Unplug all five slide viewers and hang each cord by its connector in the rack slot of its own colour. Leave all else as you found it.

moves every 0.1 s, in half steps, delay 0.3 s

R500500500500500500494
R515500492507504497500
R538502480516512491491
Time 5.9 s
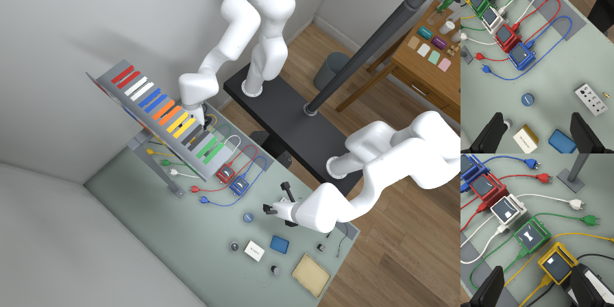C572 R484745352507591460401503489089e550633428 L572729266473594521596524517089e667632313

R558502469522516488500
R562502468526518490494
R566502471527518496500
R566500469526520500494
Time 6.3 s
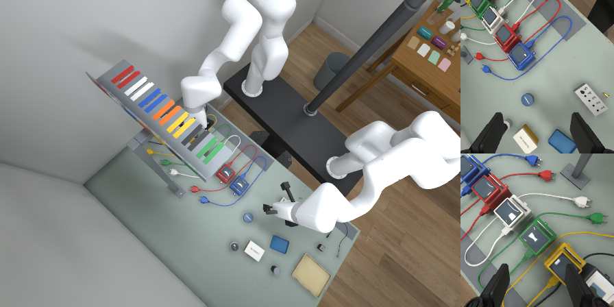C572 R488745350509593466400507495077e550633428 L572729266473594521596524517089e667632313

R566500471524522504500
R564500470521522510494
R566500469518520515500
R564500470513522518494
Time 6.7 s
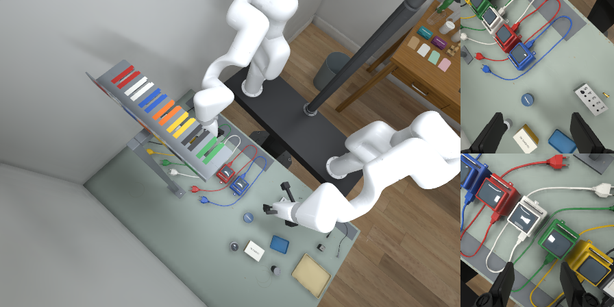C572 R501745344507598482401509510066e552632427 L572729266473594521596524517089e667632313

R566502471509524520500
R566502471505522521494
R564502470500520522500
R564502470494520523494
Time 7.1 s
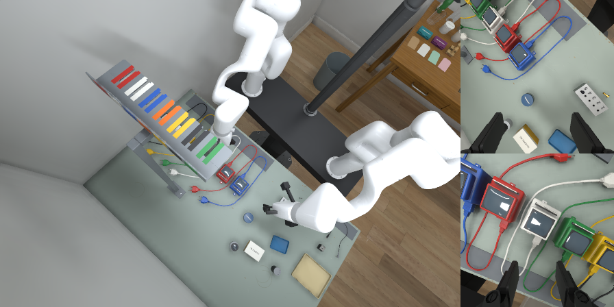C572 R514745338495600492403497525054e555632425 L572729266473594521596524517089e667632313

R567504467488520522500
R565506466482518521495
R563508466479518517500
R565508464475516514500
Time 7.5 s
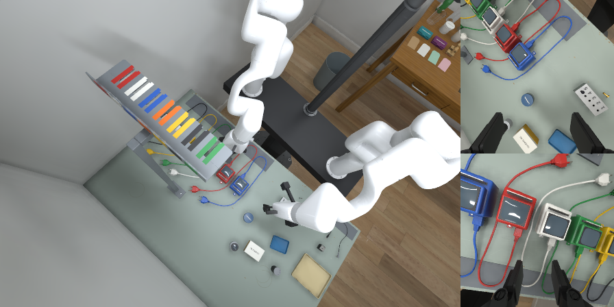C572 R527746332479597493409483539042e557632424 L572729266473594521596524517089e667632313

R563512464472514507500
R563516462471510503500
R555524461472510497500
R550534458473510489500
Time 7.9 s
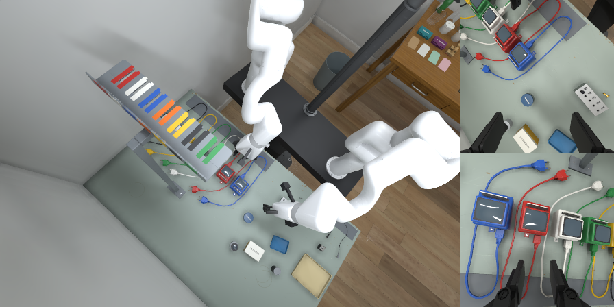C572 R540748325466592482417480552037e558633422 L572729266473594521596524517089e667632313

R533540459476510488500
R516540466481510491500
R502534476489508494500
R496522487494506497500
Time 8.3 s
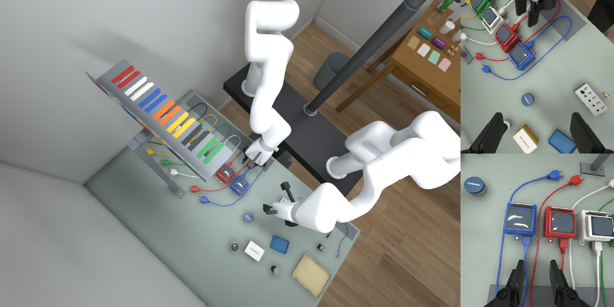C572 R551753317468589468421493560037e554635416 L572729266473594521596524517089e667632313

R497508495
hold
hold
R496506497
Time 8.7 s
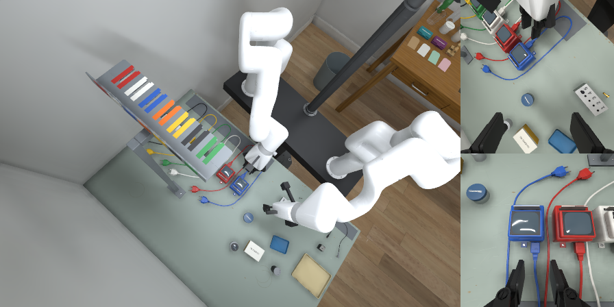C572 R551759312469587463424500565037e550638408 L572729266473594521596524517089e667632313

R493532483500502500500
R485560469
R485564469
R486546477e473534459
R494526489
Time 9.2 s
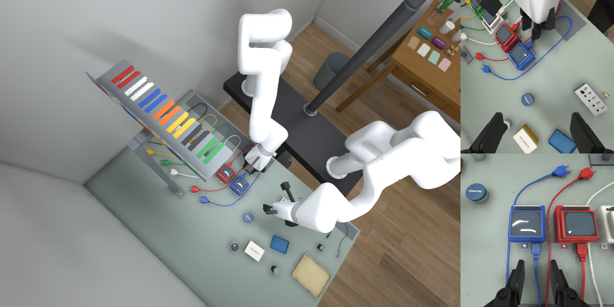C572 R551761311469587463424500565037e548640405 L572729266473594521596524517089e667632313

R495514495
R496506497
hold
hold
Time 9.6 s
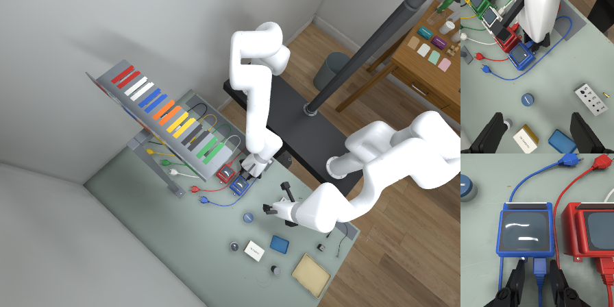C572 R549771307468588464424500565037e543647396 L572729266473594521596524517089e667632313

R500498500500500500463
hold
hold
hold
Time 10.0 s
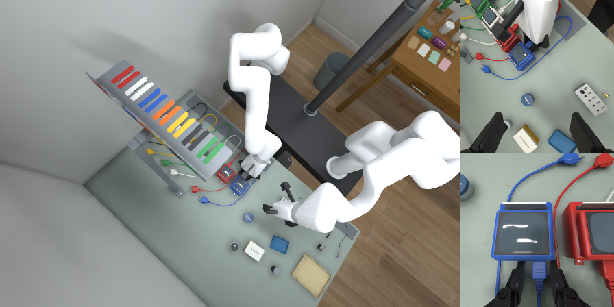C572 R548772306468587463424500565037e542647396 L572729266473594521596524517089e667632313

hold
hold
R504500499
R508500503
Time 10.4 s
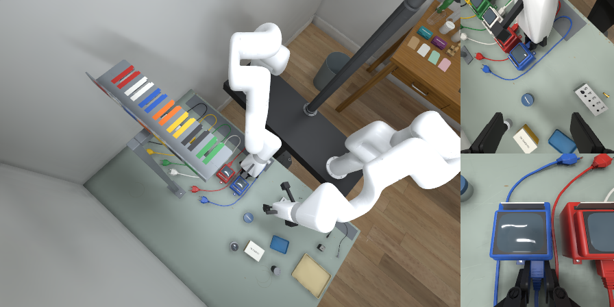C572 R548772307468587464425500566018e542647396 L572729266473594521596524517089e667632313

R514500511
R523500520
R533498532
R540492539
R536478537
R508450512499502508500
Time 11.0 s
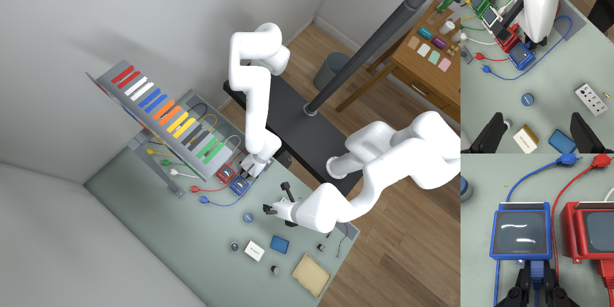C572 R548772307468587463425500566018e543647396 L572729266473594521596524517089e667632313

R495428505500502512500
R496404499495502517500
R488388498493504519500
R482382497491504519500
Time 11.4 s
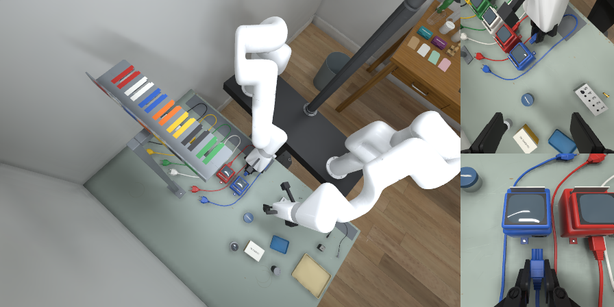C572 R553767313467587463425499566019e547642401 L572729266473594521596524517089e667632313

R478380496491506517500
R474382498491506515500
R472382497490508512500
R470382499490506510500
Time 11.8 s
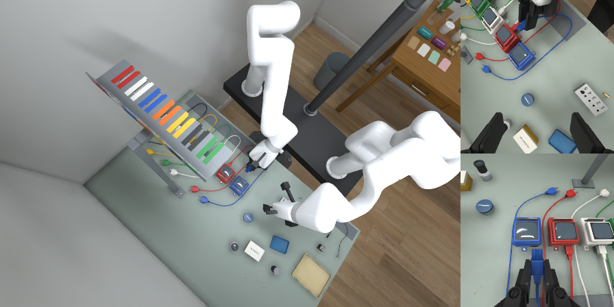C572 R552746312456580460426493567018e557635415 L572729266473594521596524517089e667632313

R468384499488506510500
R465386500488504508500
R467386501488504508500
R463384502488502508500
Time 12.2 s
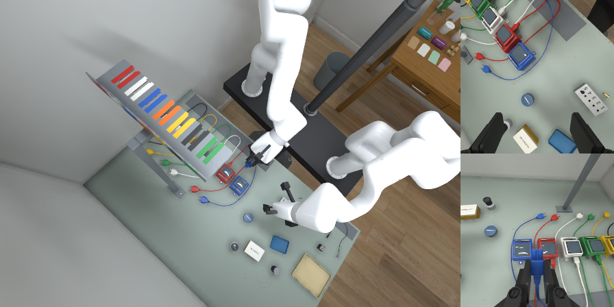C572 R546723312448573456430492571018e566631431 L572729266473594521596524517089e667632313

R463386502487502506500
R459386503487500506500
R459386503486500508500
R461388505486498508500
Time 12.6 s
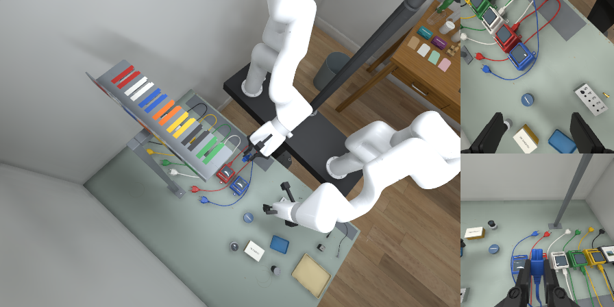C572 R539700312443566452432493573018e573632442 L572729266473594521596524517089e667632313

R459386505484498509500
R456386509484496509500
R458388507486496512500
R458388511484496511500
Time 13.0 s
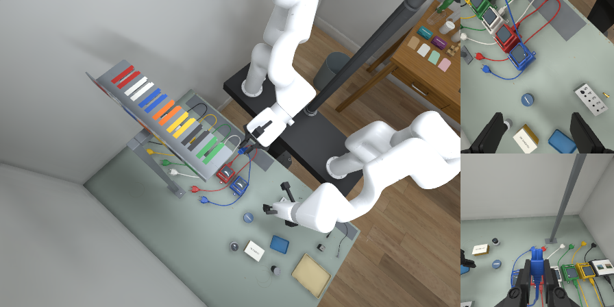C572 R532677313440559446432497573018e576633450 L572729266473594521596524517089e667632313

R460388511484496511500
R457388513484496511500
R457388513484496513500
R457388515483496515500
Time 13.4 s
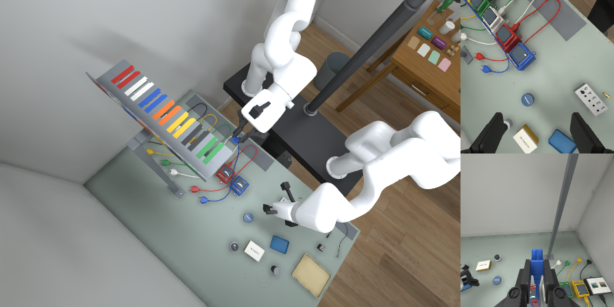C572 R523654315437548439430500571018e577634454 L572729266473594521596524517089e667632313

R459390515483496515500
R457386517483496515500
R459390517483496515500
R461396516483496517500
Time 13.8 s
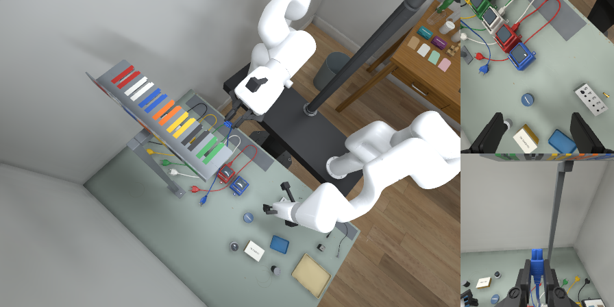C572 R515632318436535432428501569018e577635456 L572729266473594521596524517089e667632313

R467408515485496516500
R474428510487496514500
R480440509488498510500
R489464504493498507500
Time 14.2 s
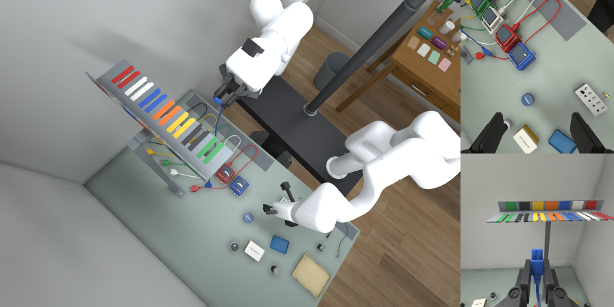C572 R506609321434520427426501567018e576634456 L572729266473594521596524517089e667632313

R493480503
R498492502498500502500
hold
hold
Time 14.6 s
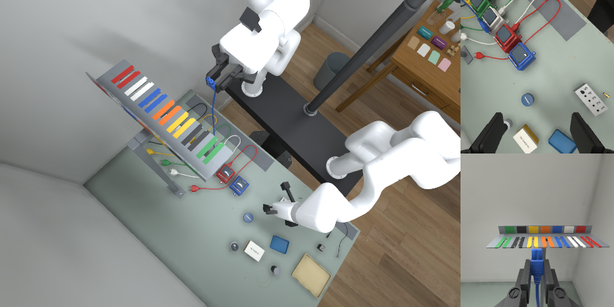C572 R502597323435510425425500566018e574634454 L572729266473594521596524517089e667632313

hold
hold
hold
hold
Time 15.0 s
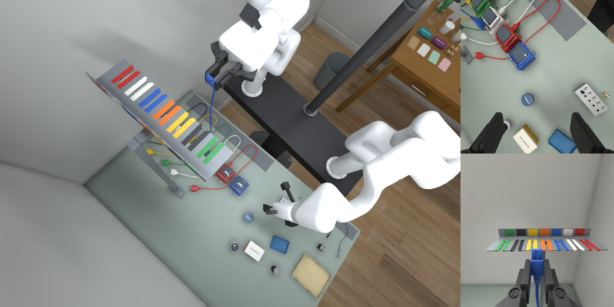C572 R502596323435509425425500566018e574634454 L572729266473594521596524517089e667632313

hold
hold
R498500502
R484500511
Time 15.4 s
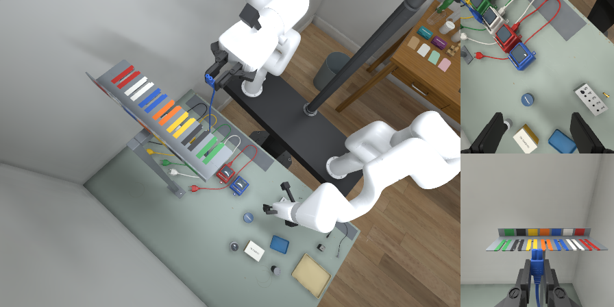C572 R502596323435509425425500566018e574634454 L572729266473594521596524517089e667632313

R466500521
R443498525
R428500516
R419500498
